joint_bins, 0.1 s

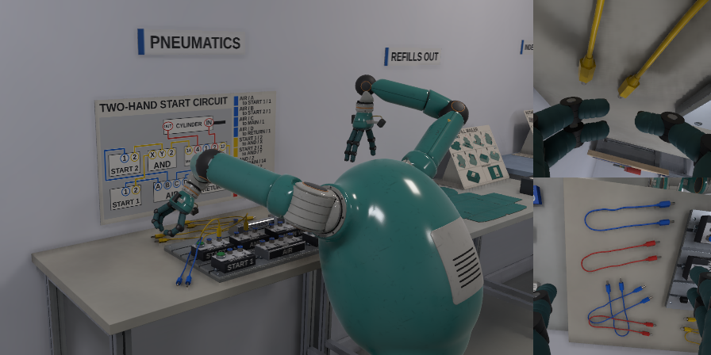R joints 67 128 -12 115 133 -102 -58, 320 -376 1109, 0 0 -100, 0 100 0, 126, tips 0 -75 146, 12 74 147, -12 74 147. L joints 124 34 -109 58 -97 91 -132, 674 214 885, 19 62 -76, -98 7 -18, 21, tips 0 20 130, 12 -19 130, -12 -19 131. Torso joints 392. Base. Camera -709 1297 1489, 64 -73 -24, -75 -66 2

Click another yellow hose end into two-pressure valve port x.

128 128 128 128 128 128 128 255 128 128 128 128 128 128 128 128 128 126 127 128 128 127 126 130 44 128 128 128 128 128 128 128 128 128 128 128 128 128
